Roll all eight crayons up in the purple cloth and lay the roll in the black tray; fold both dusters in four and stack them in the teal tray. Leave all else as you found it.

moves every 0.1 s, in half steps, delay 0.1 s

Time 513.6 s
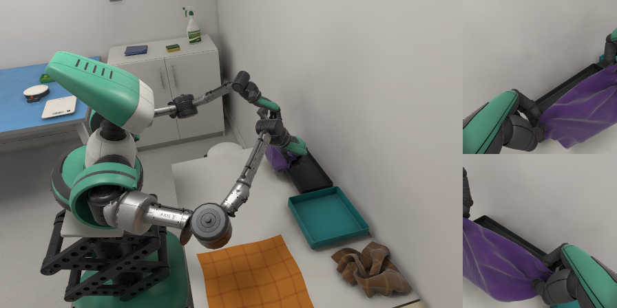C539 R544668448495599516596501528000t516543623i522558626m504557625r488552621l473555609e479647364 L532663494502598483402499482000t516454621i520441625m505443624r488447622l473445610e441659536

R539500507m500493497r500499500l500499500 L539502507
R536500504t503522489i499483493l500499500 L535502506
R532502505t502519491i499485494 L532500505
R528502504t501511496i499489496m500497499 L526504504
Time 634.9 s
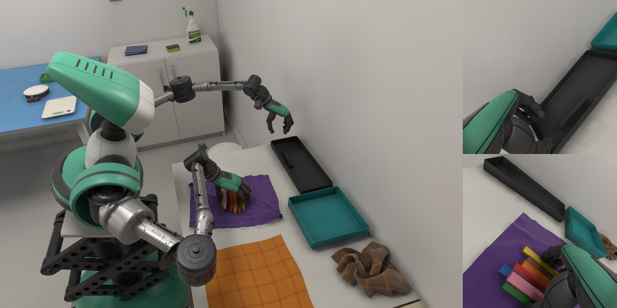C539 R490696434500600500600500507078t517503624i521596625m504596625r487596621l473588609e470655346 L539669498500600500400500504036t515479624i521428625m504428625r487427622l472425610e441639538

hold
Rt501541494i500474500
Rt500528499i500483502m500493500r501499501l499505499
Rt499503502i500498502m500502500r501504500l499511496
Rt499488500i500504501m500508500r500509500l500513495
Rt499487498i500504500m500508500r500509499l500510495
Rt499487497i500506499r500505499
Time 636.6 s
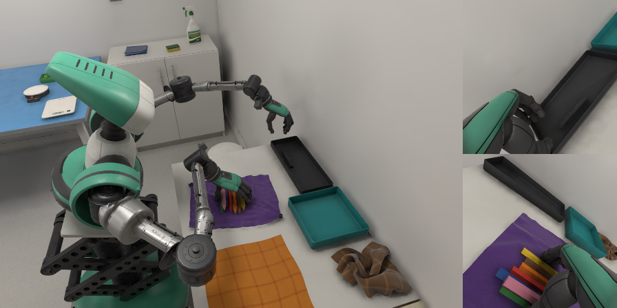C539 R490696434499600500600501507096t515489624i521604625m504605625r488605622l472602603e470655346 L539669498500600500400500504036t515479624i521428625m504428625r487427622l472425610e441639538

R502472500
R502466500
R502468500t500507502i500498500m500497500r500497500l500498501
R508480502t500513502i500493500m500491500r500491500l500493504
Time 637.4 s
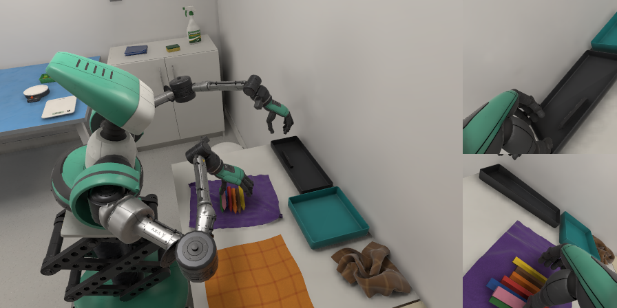C539 R493688434499600500600501507073t515504627i521592626m504592625r488594622l472595607e471653347 L539669498500600500400500504036t515479624i521428625m504428625r487427622l472425610e441639538

R515496499t500487498i500489500m500488500r500489500l500489502
R515498499i500488500m500488500r500488500l500486501
R516498500i500488500m500488500r500488500l500489500
R516496500t500502500i500501500m500501500r500494500l500495499
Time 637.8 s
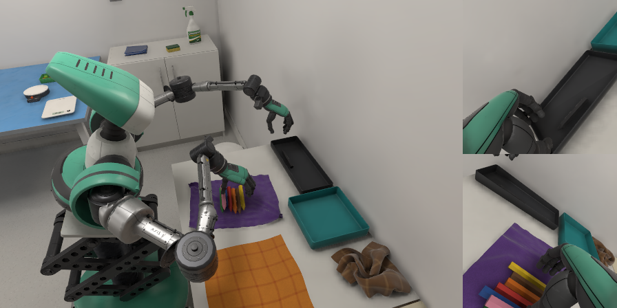C539 R496687433499600500600501507069t515493624i521577626m504576625r488579622l472579610e471653347 L539669498500600500400500504036t515479624i521428625m504428625r487427622l472425610e441639538

R514496501t500510501i500501499m500502499r500496500l500497500
R514496501t500502500i500496500m500496500r500497500
R515498499t500504499i500495500m500495500r500496500l500496500
R515498499t500507499i500496500m500496500
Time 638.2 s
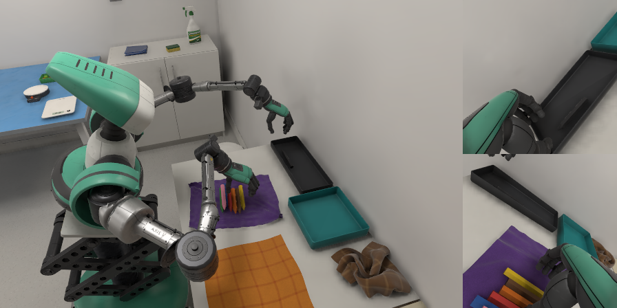C539 R500687434499600500600501507061t515498625i521574625m504573625r488572622l472575609e471653347 L539669498500600500400500504036t515479624i521428625m504428625r487427622l472425610e441639538

R515496499t500510500i500497500m500498500
R514496501t500512500
R512496501t500513500m500498500
R506498499t500513500
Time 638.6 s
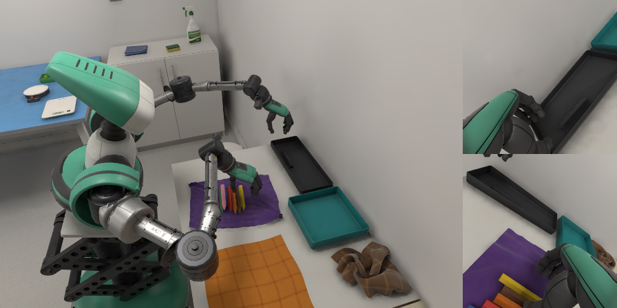C539 R503686434499600500600501507045t515510625i521570625m504570625r488570622l472572609e471652347 L539669498500600500400500504036t515479624i521428625m504428625r487427622l472425610e441639538

Rt500505500i500499500
Rt500506499i500496499m500498499
Rt499503500i501500500m501500500
R500502500t500503500i501500500
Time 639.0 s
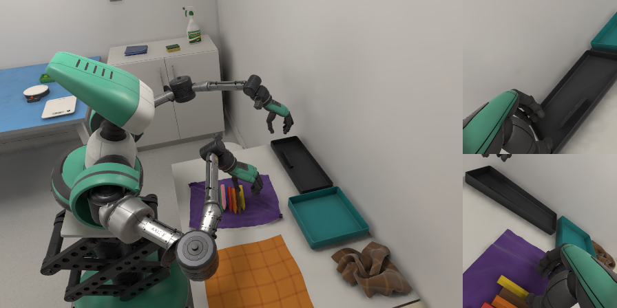C539 R504686434499600500600501507035t516519624i521568625m504569625r488570622l472572609e471652347 L539669498500600500400500504036t515479624i521428625m504428625r487427622l472425610e441639538

R498508501t500507499i500498500m500499500e500496500
R497514503t500503500i500501500m500501500
R495518505t500504500i500499500m500499500
R495520505t500499500i500502500m500501500
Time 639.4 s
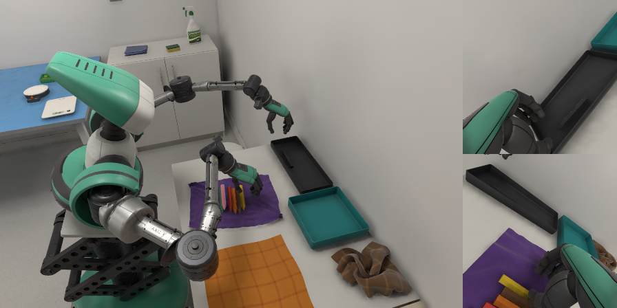C539 R503688434500600500600500507028t515525624i521567625m504568625r488570622l472572609e471652347 L539669498500600500400500504036t515479624i521428625m504428625r487427622l472425610e441639538

R498520501t500499500
R502520500
R504514499
R506508499
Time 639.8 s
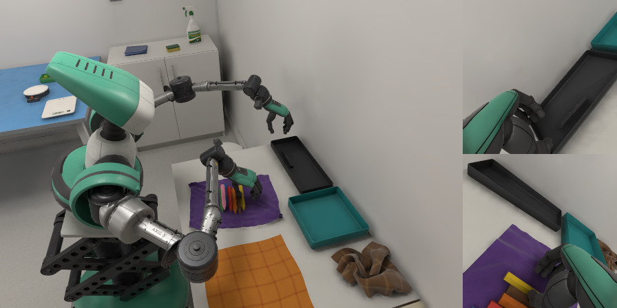C539 R503693435499600500600501507030t515524624i521569625m504569625r488570622l472572609e471654348 L539669498500600500400500504036t515479624i521428625m504428625r487427622l472425610e441639538

R508506500
R510506500
R510506500
R510506500
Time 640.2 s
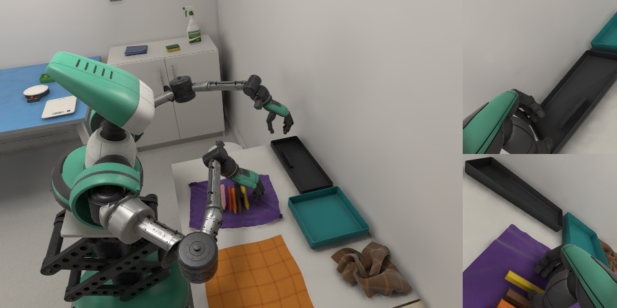C539 R505694435499600500600501507030t515524624i521569625m504569625r488570622l472572609e471655348 L539669498500600500400500504036t515479624i521428625m504428625r487427622l472425610e441639538

R512506501
R510506500
R506504501
R502500500
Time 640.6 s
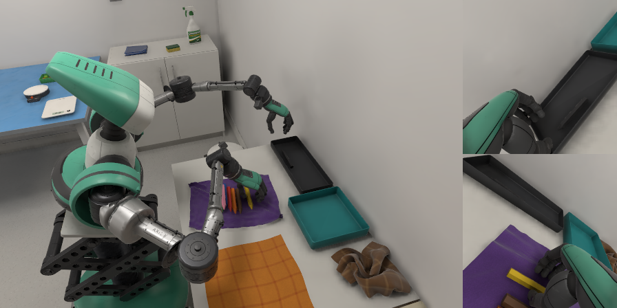C539 R507696435499600500600501507030t515524624i521569625m504569625r488570622l472572609e471656348 L539669498500600500400500504036t515479624i521428625m504428625r487427622l472425610e441639538

hold
hold
R498498500t500503500i500498500m500497500r500496500l500497500
R494498499t500504500i500496500m500496500r500494500l500495500
R494500499m500496500r500494500l500495500
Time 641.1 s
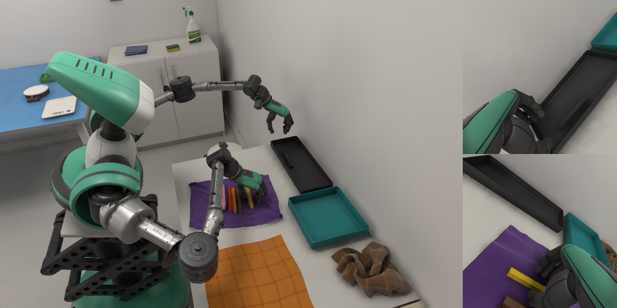C539 R507696435499600500600501507029t515525624i521568625m504569625r488569622l472572609e471656348 L539669498500600500400500504036t515479624i521428625m504428625r487427622l472425610e441639538

R494500501t500504500i500496500m500496500r500495500l500495500
R494500501i500496500m500496500l500496500
R494498501t500503500
Rt499500500i499500500m500501500r500497500l500497500
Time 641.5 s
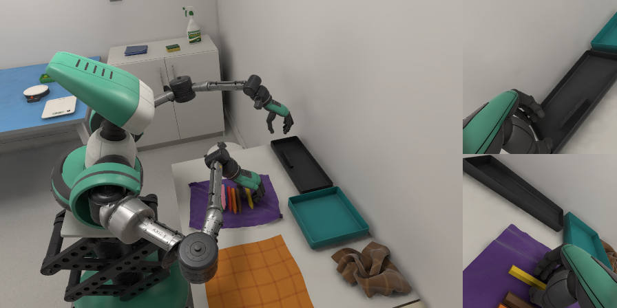C539 R506696435499600500600500507020t515529624i521564625m504564625r488563622l472566609e471656348 L539669498500600500400500504036t515479624i521428625m504428625r487427622l472425610e441639538

Rt500505499i500498500m500499500r500496500l500495500
R500500500t500503500i500496500m500496500r500498500l500497500
Rt500503500r500494500l500495500
Rt500498500i501500500m500496500r500494500l500495500
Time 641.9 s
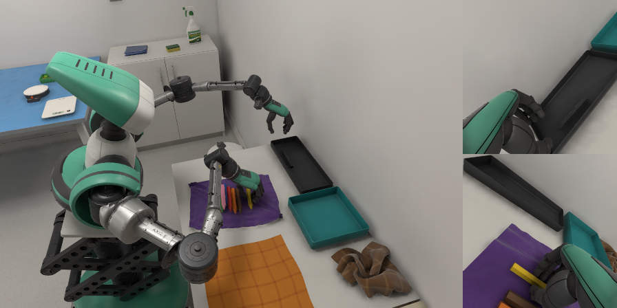C539 R506696435499600500600500507015t515532624i521562625m504562625r488559622l472561609e471656348 L539669498500600500400500504036t515479624i521428625m504428625r487427622l472425610e441639538

Rt500503499i500499499m500501500r500497499l500497500
Rt501510497i500496498m500500499r500500499
Rt501515496i499493498m500498499r500501500
Rr500499500
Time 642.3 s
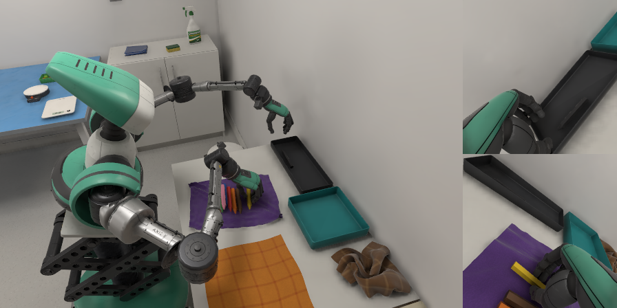C539 R506696435499600500600500507013t516532624i521560625m504559625r487555622l472556609e471656348 L539669498500600500400500504036t515479624i521428625m504428625r487427622l472425610e441639538

Rr500498499
Rt500509497r500497499
Rt499504499i500495499m500499499r500498499
Rr500499500
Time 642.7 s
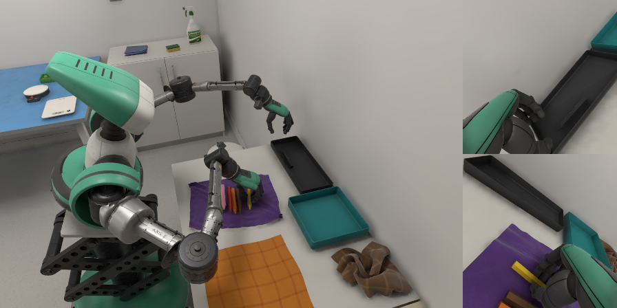C539 R506696435499600500600500507010t516534624i521560625m504559625r487556622l472557609e471656348 L539669498500600500400500504036t515479624i521428625m504428625r487427622l472425610e441639538

R498498500
R498490500
R498480500t500507498m500499500l500499500
R494476501
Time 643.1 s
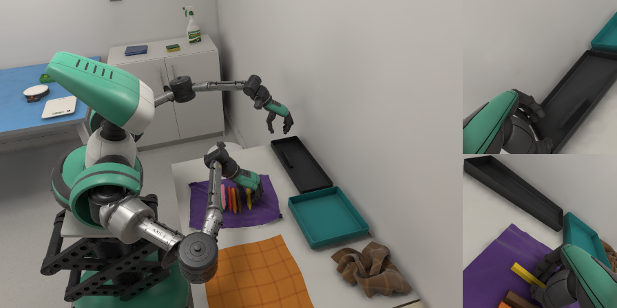C539 R506695435499600500600501507011t515533624i521559626m504559624r487556622l472557609e471656348 L539669498500600500400500504036t515479624i521428625m504428625r487427622l472425610e441639538

R490476500
R486478499
R481484495e499486496
R477488494498498500500
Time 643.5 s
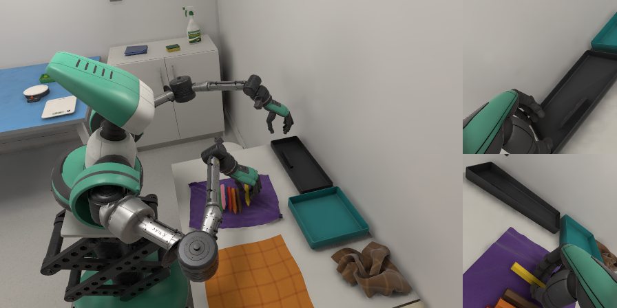C539 R504690435500600500600500507011t515533624i521559626m504559625r487556622l472556609e471654348 L539669498500600500400500504036t515479624i521428625m504428625r487427622l472425610e441639538

R472492496498494500500
R468496497500492500500
R466500494500492500500
R468500495500492500500
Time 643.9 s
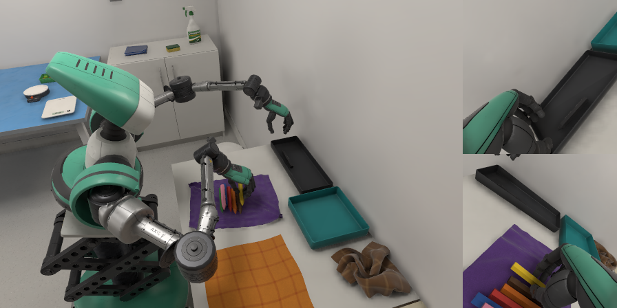C539 R498688434500600500599500511011t515533624i521559626m504559625r487556622l472556609e470652346 L539669498500600500400500504036t515479624i521428625m504428625r487427622l472425610e441639538

R472500496500494500500
R480504497
R486506497500498502500
R490508498
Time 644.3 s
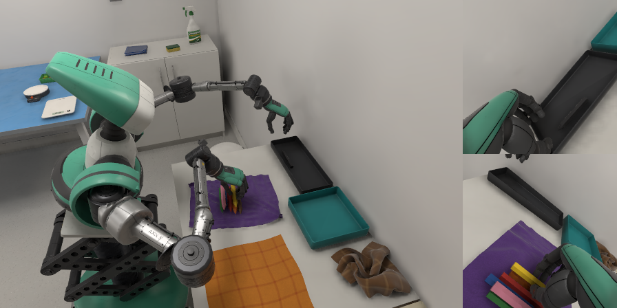C539 R492689433501600500599500515011t515533624i521559626m504559625r487556622l472556609e469653344 L539669498500600500400500504036t515479624i521428625m504428625r487427622l472425610e441639538

R494508499
R496508501
R496508501
R496506499
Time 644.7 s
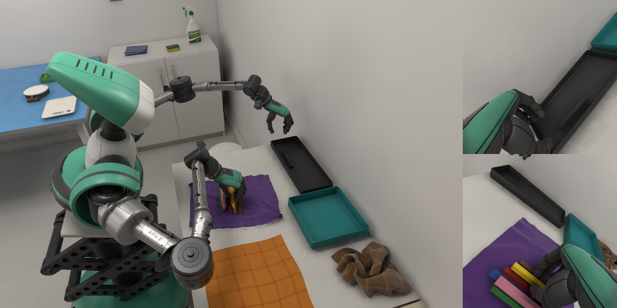C539 R491691432500600500599500515011t515533624i521559626m504559625r487556622l472556609e469654343 L539669498500600500400500504036t515479624i521428625m504428625r487427622l472425610e441639538

hold
hold
hold
hold
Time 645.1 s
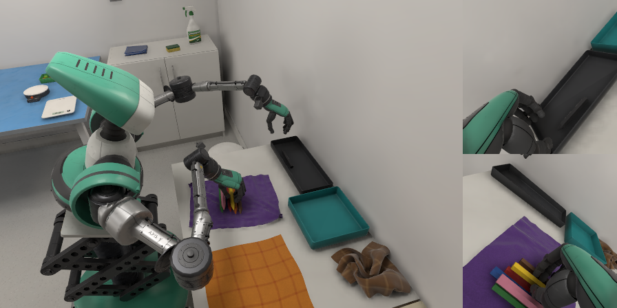C539 R490692432500600500599501516011t515533624i521559626m504559625r487556622l472556609e468654343 L539669498500600500400500504036t515479624i521428625m504428625r487427622l472425610e441639538

hold
hold
Rt500505499i500496499
Rt500502500i500499500r500499500
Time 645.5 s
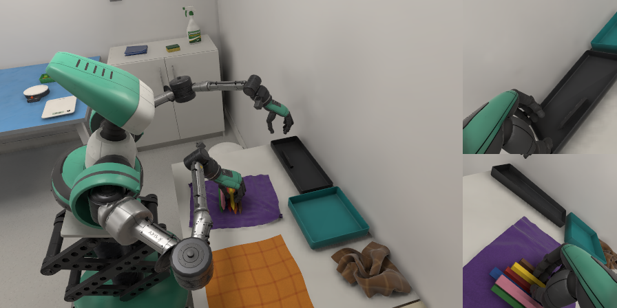C539 R490692432500600500599501516011t515533624i521559626m504559625r487556622l472556609e468654343 L539669498500600500400500504036t515479624i521428625m504428625r487427622l472425610e441639538

Rt500499500i500501500m500501500r500501500l500501500
Rt500499500m500502500r500502500l500502500
Rt500498500i500502500m500503500r500503500l500503500
Rt500497500i500503500m500503500r500503500l500503500
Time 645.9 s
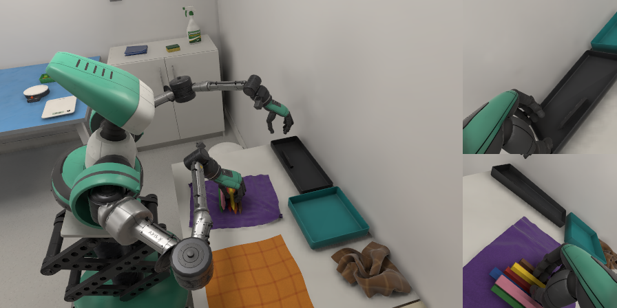C539 R490692432500600500599501516013t515532624i521561626m504560625r487557622l472557609e468654343 L539669498500600500400500504036t515479624i521428625m504428625r487427622l472425610e441639538

Rt500497500i500505500m500504500r500504500l500504500
Rr500508500l500508500
Rl500508500
Rr500504500
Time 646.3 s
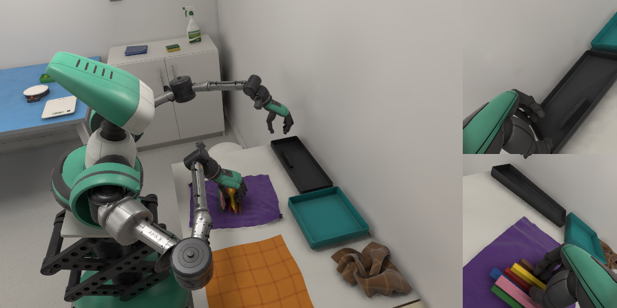C539 R490692432500600500599501516020t515529624i521565626m504564625r487562622l472562609e468654343 L539669498500600500400500504036t515479624i521428625m504428625r487427622l472425610e441639538

Rt500499500
R500496500
R500492500t500498500m500502500r501501499l500501500
R498486500
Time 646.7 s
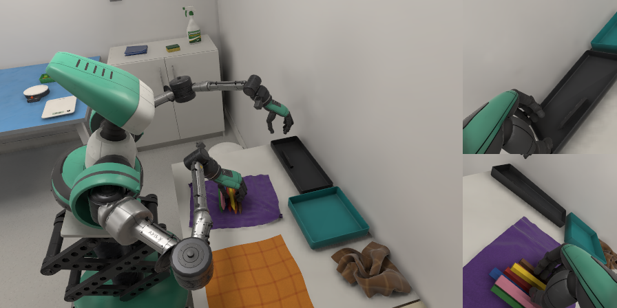C539 R490691432500600500599501516022t515529624i521566626m504565625r487566622l472568609e468654343 L539669498500600500400500504036t515479624i521428625m504428625r487427622l472425610e441639538

R498480500
R502476499
R505474495500498498500t500497500i500503499m500503500r500503500l500503500
R511476490500486498500t500496500i500505499m500504500r500504500l500505500
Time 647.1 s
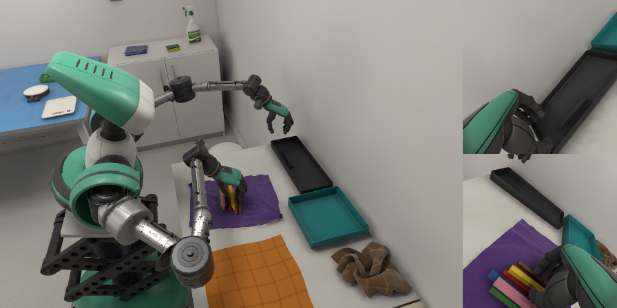C539 R490688432500600500599500516024t515527624i521566626m504567625r488567621l472568609e469653344 L539669498500600500400500504036t515479624i521428625m504428625r487427622l472425610e441639538

R517478488500474500500i500504500
R521482482500468502500l500502500
R523482481502466500500e465484459
R523482481502466500500
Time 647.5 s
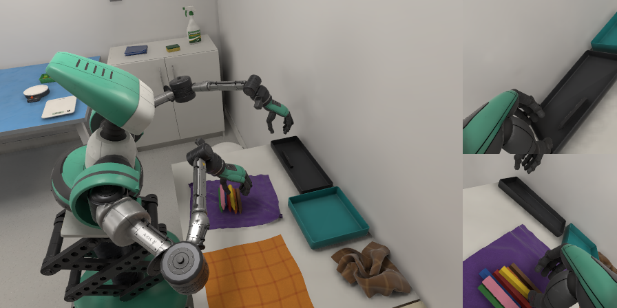C539 R494683429500600499595500532032t515523624i521570625m504570625r488571621l472573609e464651338 L539669498500600500400500504036t515479624i521428625m504428625r487427622l472425610e441639538

R523482481500466500500
R525482479500466500500
R525482479502466500500
R524482479502466500500
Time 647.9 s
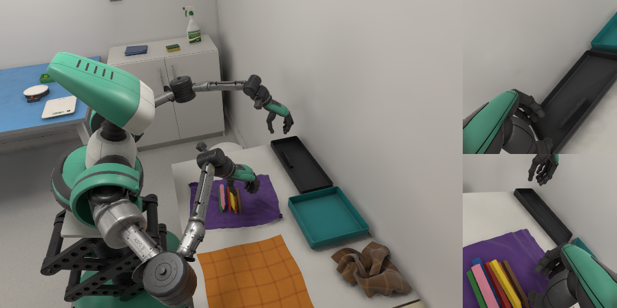C539 R498680426500600499585500552032t515523624i521570625m504570625r488571621l472573609e458648331 L539669498500600500400500504036t515479624i521428625m504428625r487427622l472425610e441639538

R524482479500466500500
R525486481500466500500
R527488482500466500500
R529492480500466498500
